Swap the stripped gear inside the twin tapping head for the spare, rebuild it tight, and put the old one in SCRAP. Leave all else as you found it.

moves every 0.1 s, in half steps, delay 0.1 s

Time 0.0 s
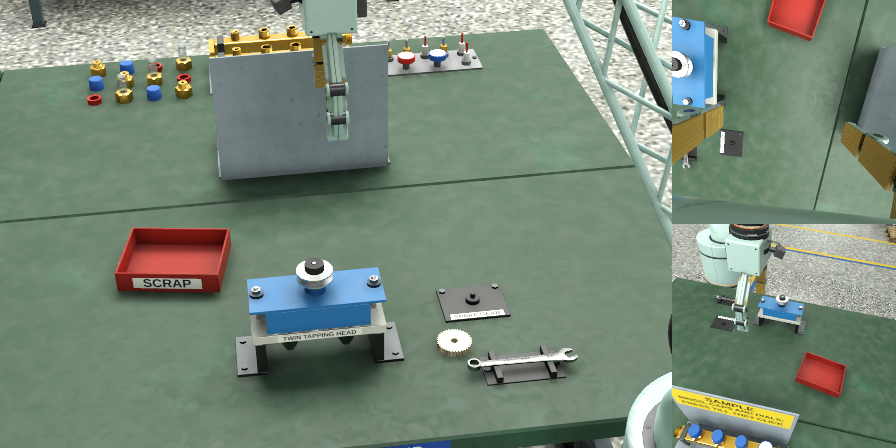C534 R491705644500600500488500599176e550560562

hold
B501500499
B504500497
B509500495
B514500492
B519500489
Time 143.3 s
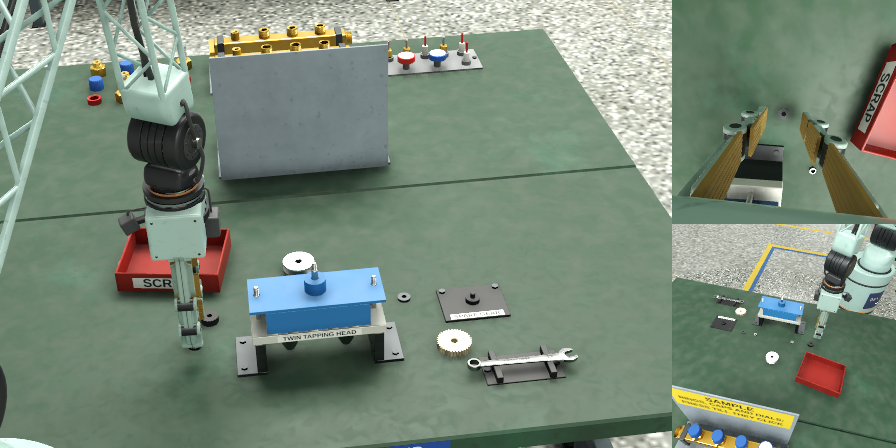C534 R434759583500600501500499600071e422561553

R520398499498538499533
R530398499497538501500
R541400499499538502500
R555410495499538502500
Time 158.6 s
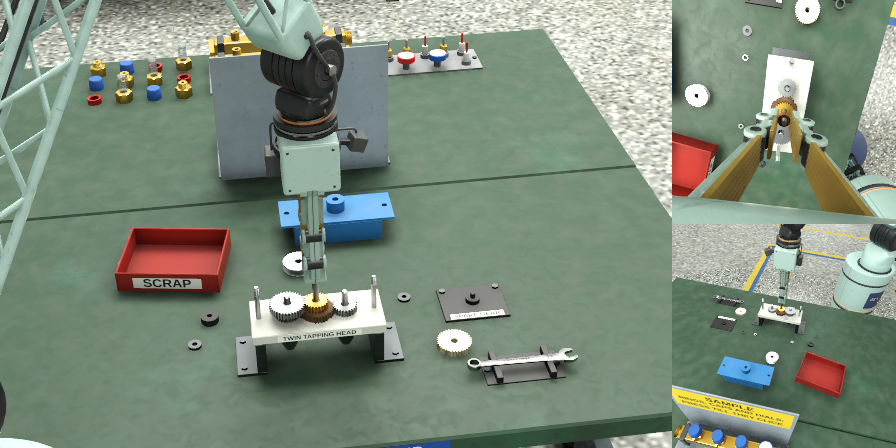C534 R484731579501600500512500401018e440550526

R496440511
R489464524
R480500546
R471530560
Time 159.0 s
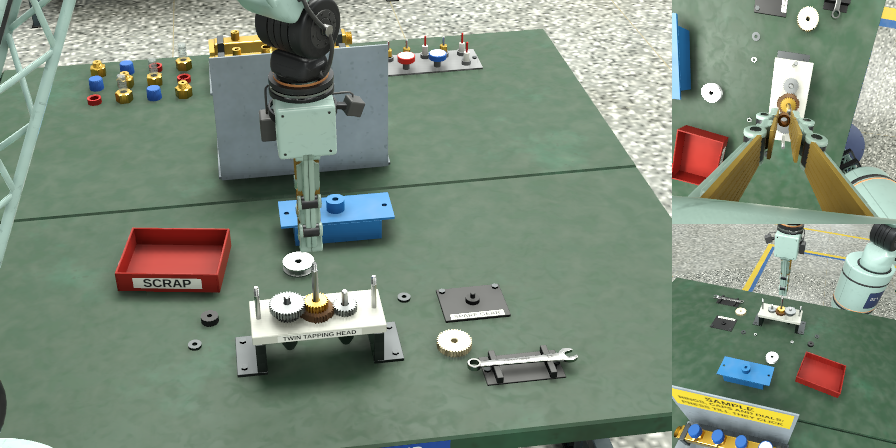C534 R481722584500600499512499401018e435548525

R470554568
R469564565
R469572565
R468574561
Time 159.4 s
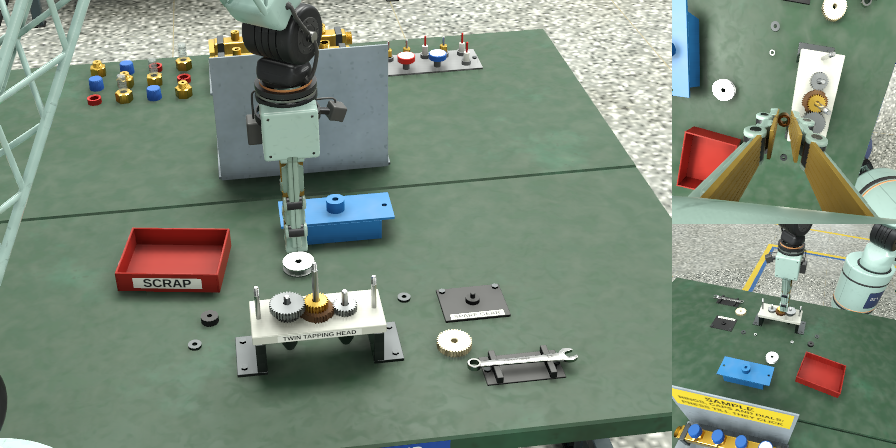C534 R475736599500600498512498401018e436557541

R472578556
R476580553
R476584551
R477584545
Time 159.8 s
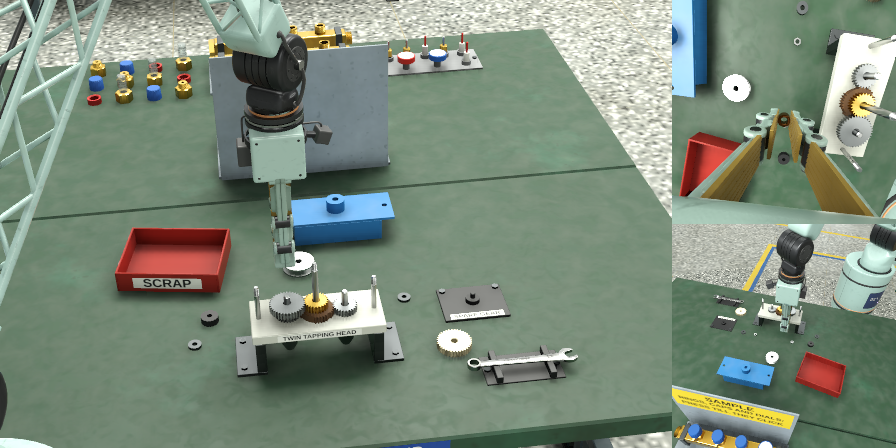C534 R469753611500600498512498401018e438569556

R483584534
R489580524
R494562511
R499538502
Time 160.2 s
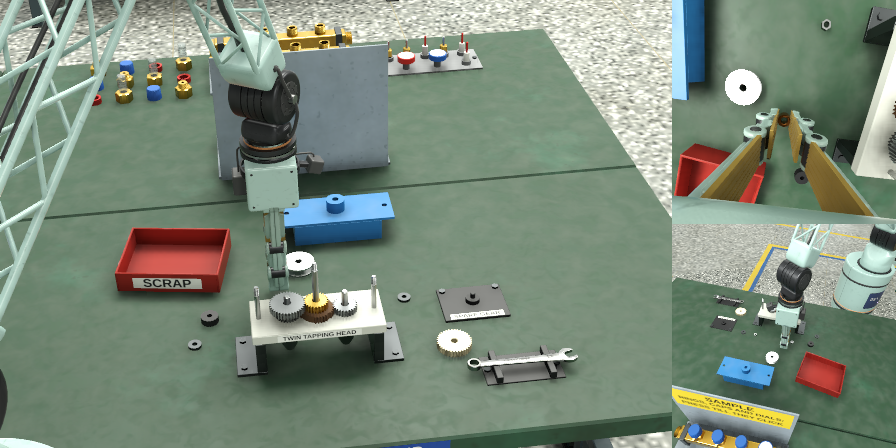C534 R466769616500600498512498401018e440581568

R501516498
R501506498
hold
hold
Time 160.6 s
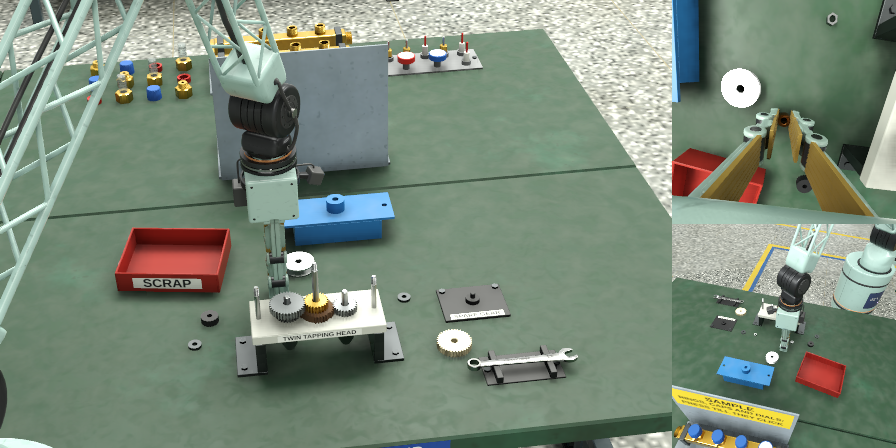C534 R466771616500600500512500401018e441582568

R500502500500500500513
hold
hold
hold
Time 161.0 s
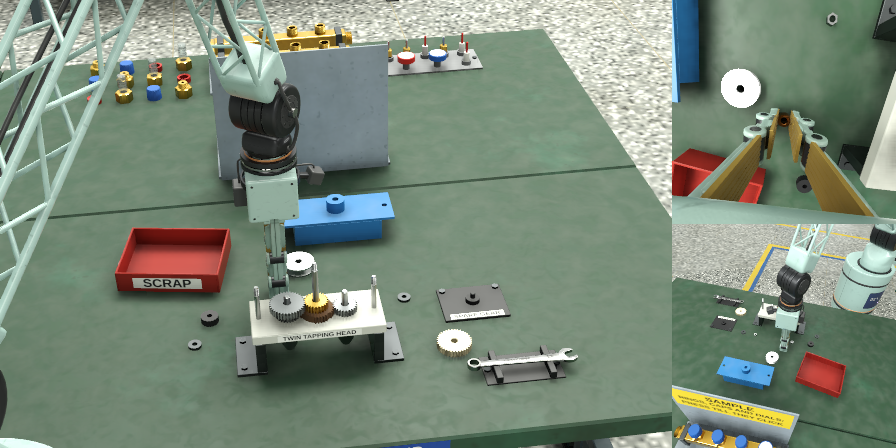C534 R466772616500600500512500401029e441582568

hold
hold
R500488500
R500466500
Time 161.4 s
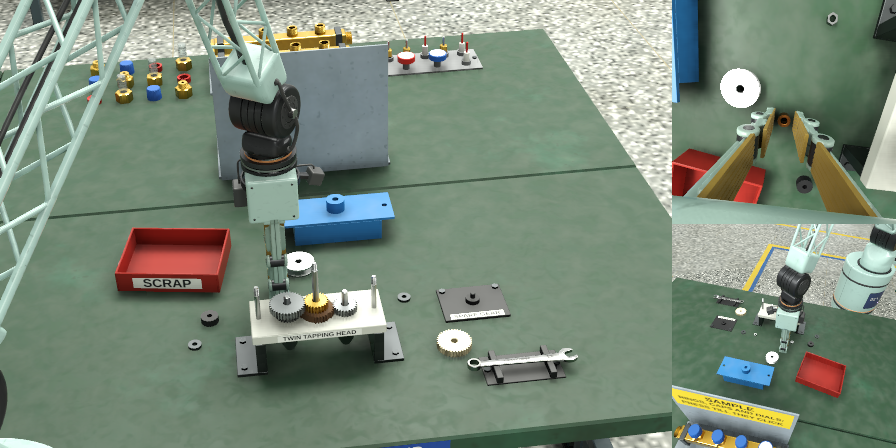C534 R466771616500600500512500401032e441582568

R501438492500498500537
R503414482
R506408462500496500500
R509414442
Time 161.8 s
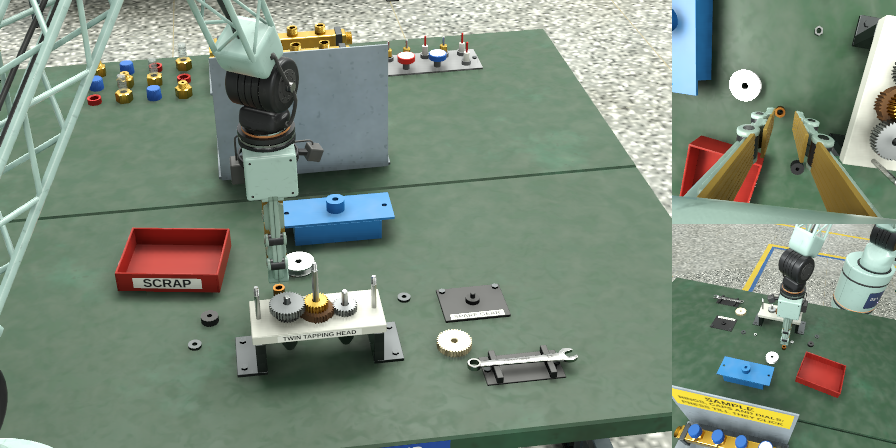C534 R467754612501600501514500401032e437569557

R514428424497496501500
R516440414497494501500
R516454408
R517466399497496501500
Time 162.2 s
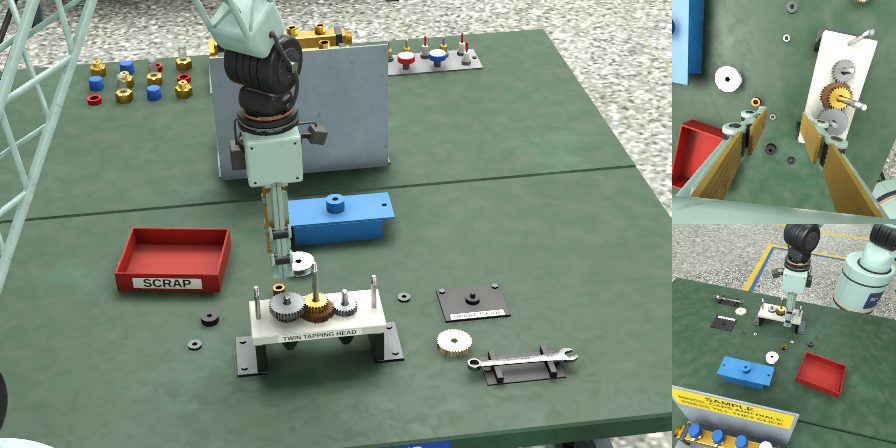C534 R470741594500600502517501401069e436556540

R515484409496496500500
R512506430496496500500
R507526458496496500500
R505542482
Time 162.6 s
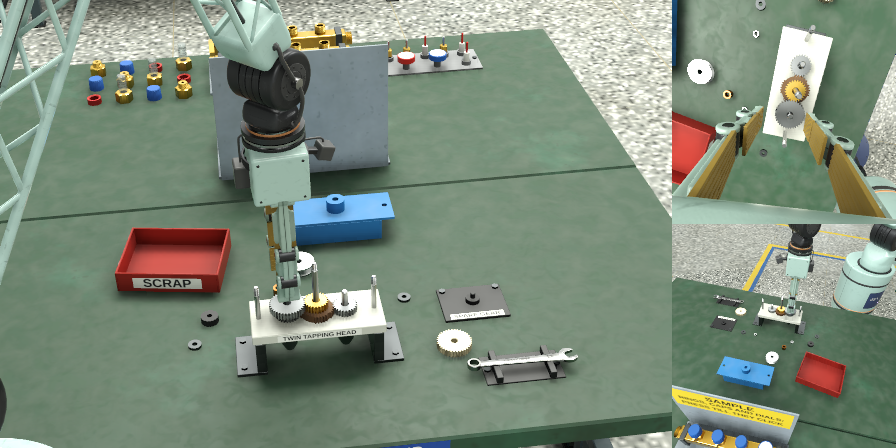C534 R473741579500600502520502402069e439553532

R500546496
R498538499
R500522500
R500508500
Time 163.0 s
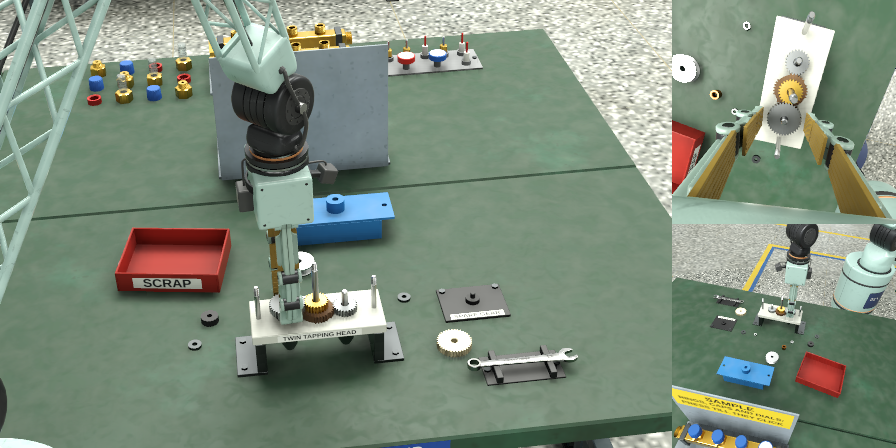C534 R473749578500600500521500402069e442558537

hold
hold
hold
R500500500500500500460
R500500500500500500460
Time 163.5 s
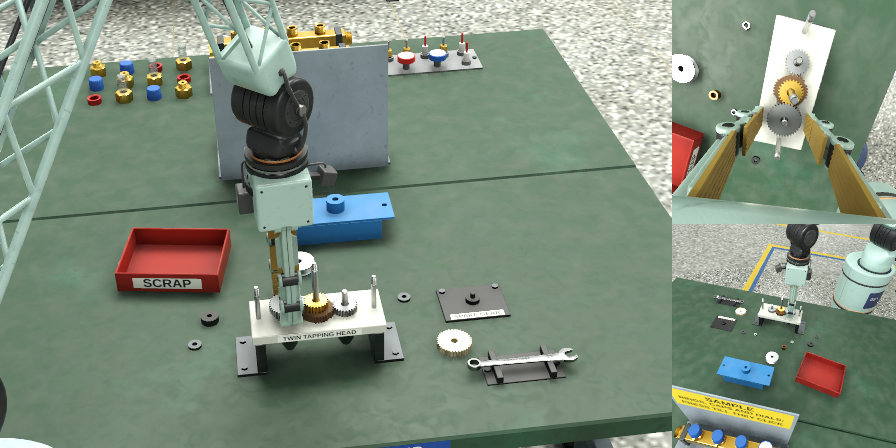C534 R473749578500600500521500402069e442558537

R500500500500500500460
R500500500500500500460
R500500500500500500490
R500500500500500500490
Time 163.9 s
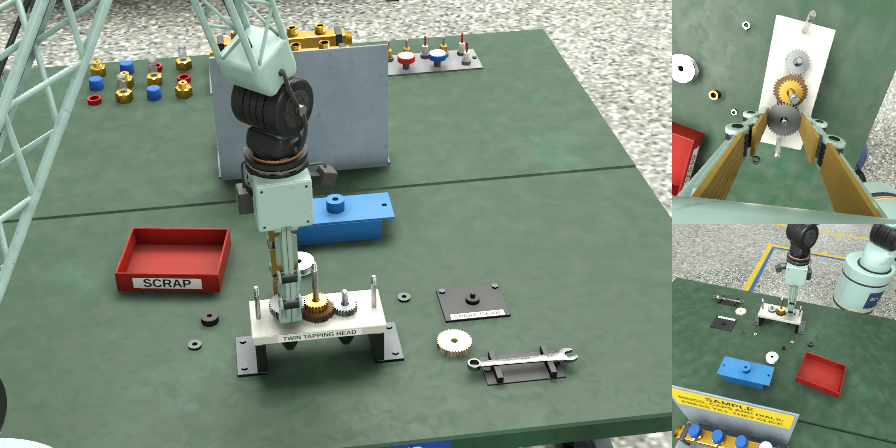C534 R473749578500600500521500402052e443558537

R500490500500500500490
R500472500
R500442500
R500412500
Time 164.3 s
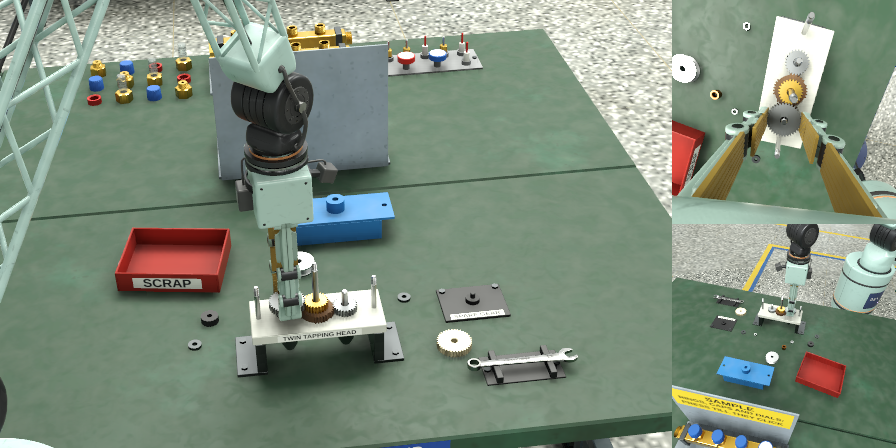C534 R473745578500600500521500402052e439554533

R500398500
R500398500
R505418508
R510446523497502501500
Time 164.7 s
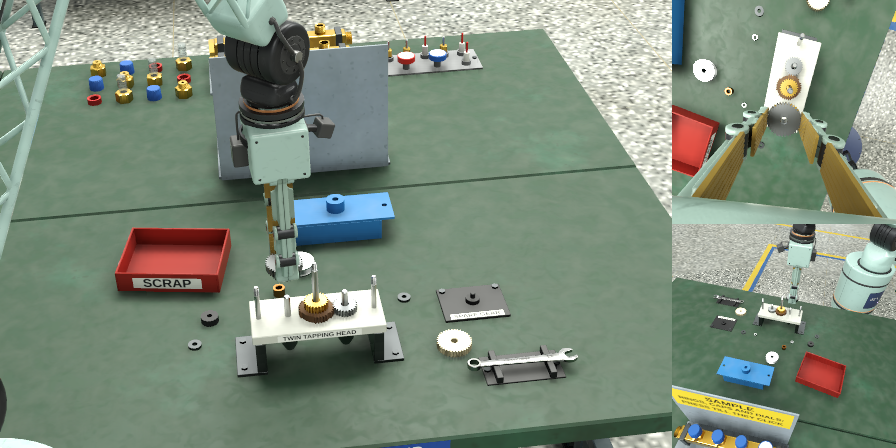C534 R473724578500600501521500402052e430544520

R521484546
R532520568500504500500
R538546579
R538558579503504499500
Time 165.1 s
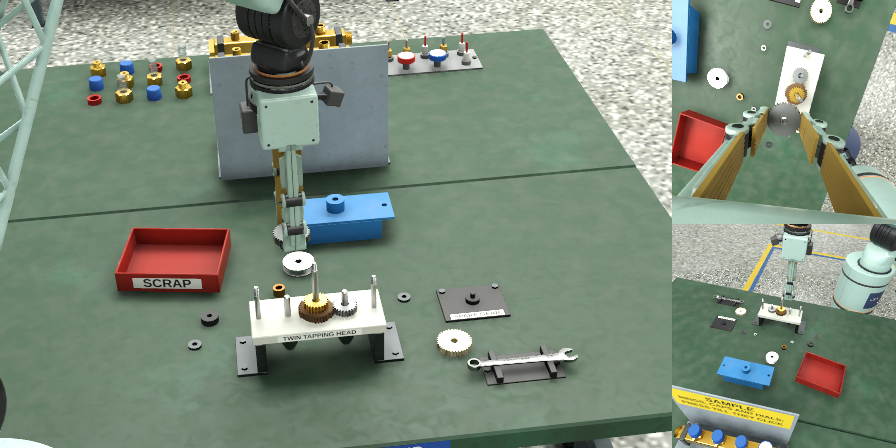C534 R478723589499600498518499402052e435550530

R538564579
R537568576505502498500
R534572573505504498500
R533574570
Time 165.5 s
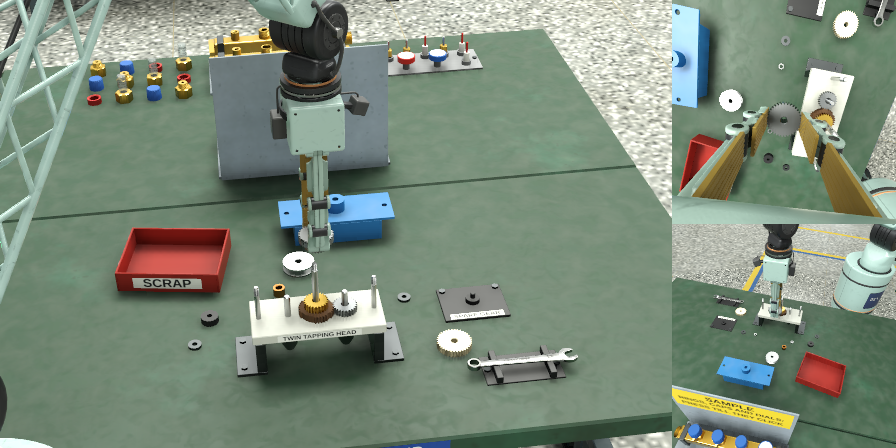C534 R486737606499600498516498401052e445565546

R532578568
R531580565503504497500
R527582557
R523582547506504496500
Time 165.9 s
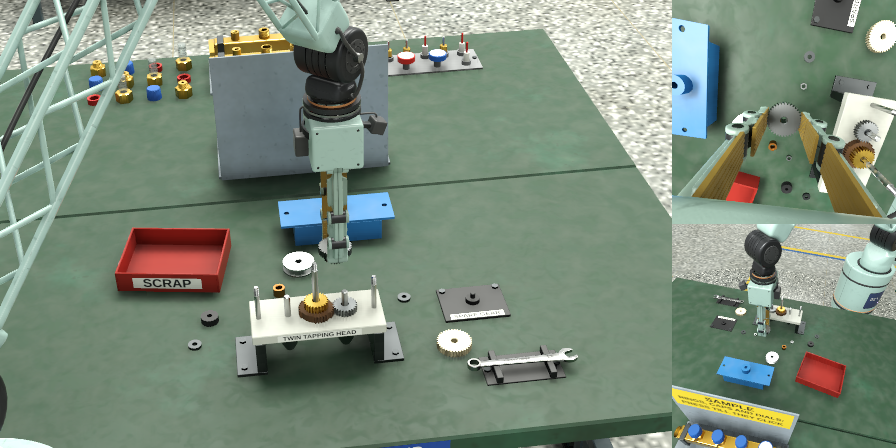C534 R493754620499600497513497401052e452582561

R516570532
R506548513
R501524503
R500508500
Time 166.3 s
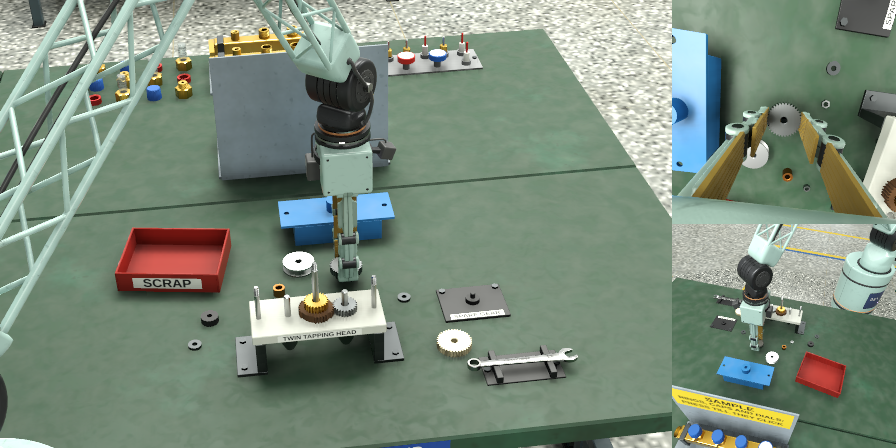C534 R496768626500600499512499401052e456590567

hold
hold
R500502500500500500517
R500502500500500500500
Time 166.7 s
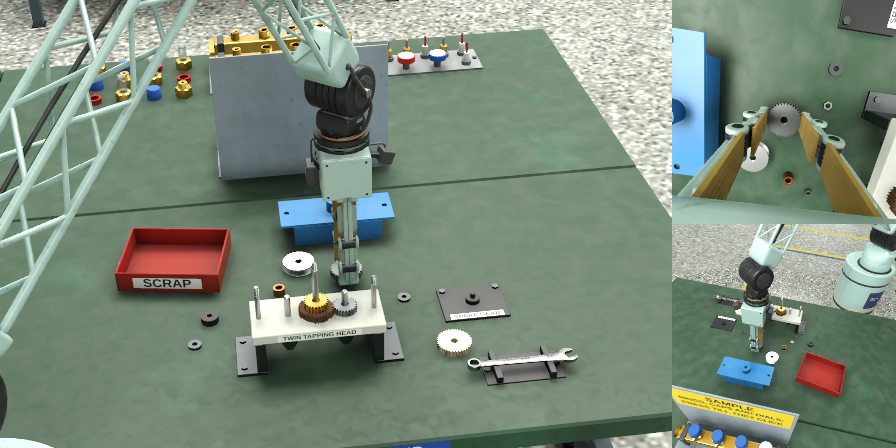C534 R496768626500600500512500401052e456590567

hold
hold
hold
hold
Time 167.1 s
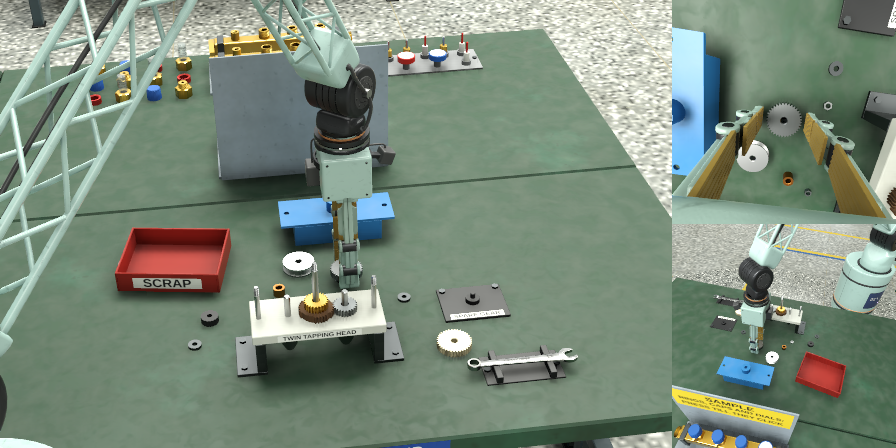C534 R496769626500600500512500401069e456590567

R500488500
R500468500
R497444492500500500482
R494426481
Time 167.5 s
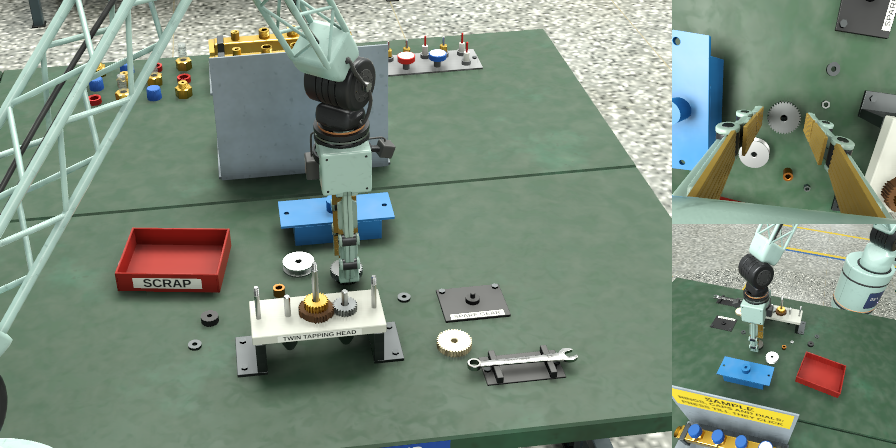C534 R495762626500600500512500401069e454585564

R492418465
R489418451
R484422440
R484426436
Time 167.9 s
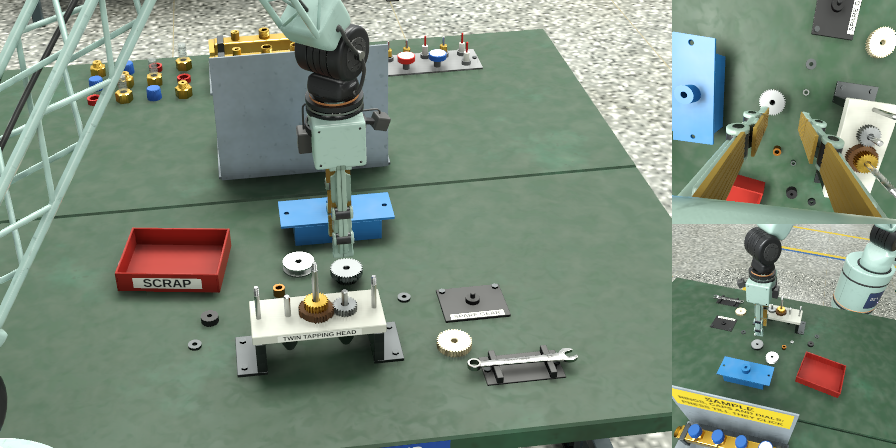C534 R493744616501600501512501401051e448570551

R485430432
R485434428
R482440425
R480444422
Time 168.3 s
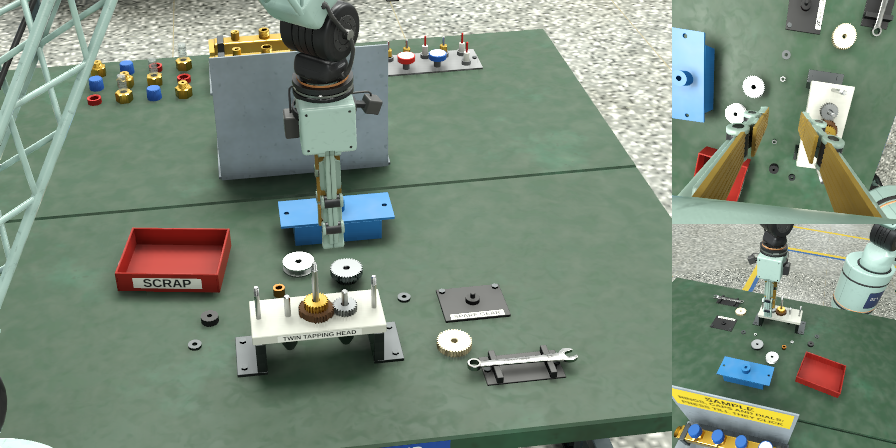C534 R489730600501600502512502401051e442557536

R481452420
R479462419
R482484429
R488512448
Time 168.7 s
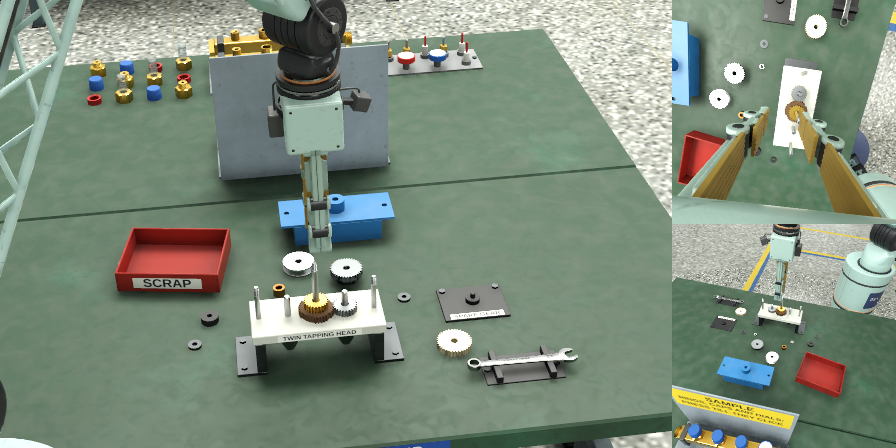C534 R485722583501600502512502401051e436547523

R495546473
R498574489
R501588498
R500590500
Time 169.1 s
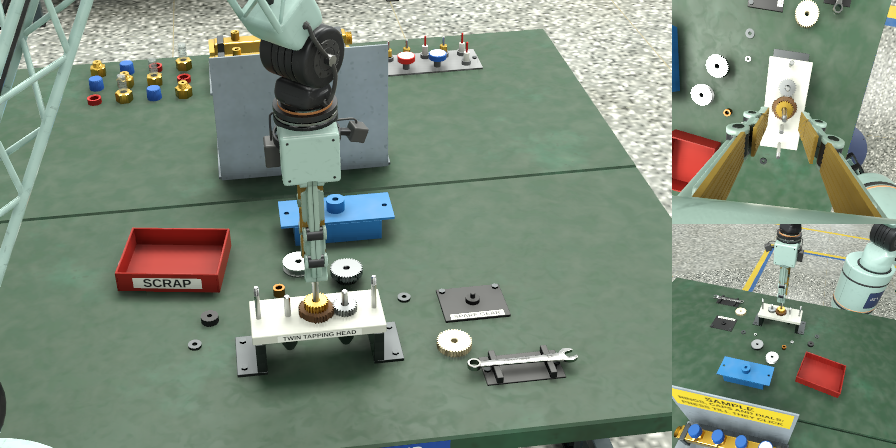C534 R484736580500600500512500401051e442553529

R500576500
R500556500
R500532500
R500512500
